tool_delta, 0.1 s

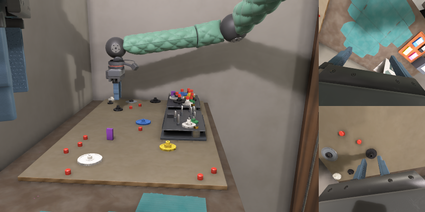R -182 277 1188, -1 100 0, -8 0 -100, 32. L -149 60 275, 0 100 0, 34 0 -94, 110. Base. Camera 1153, 0 26 97, 100 0 0

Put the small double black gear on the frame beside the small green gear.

R500499521500500500500 L500500500500500500500 B500500500
